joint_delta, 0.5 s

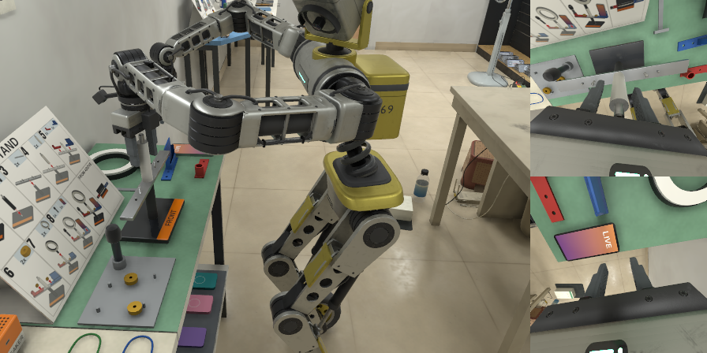R joints 110 54 -123 94 -79 73 -50, 468 -314 897, 0 0 -100, 99 -11 0, 40. L joints 97 25 -88 84 96 -96 -155, 491 97 990, 0 0 -100, -56 -83 0, 50. Torso joints 378. Base. Camera 324 1006 1472, -11 -85 -52, -99 12 1

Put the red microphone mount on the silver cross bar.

L517495513488512477495500
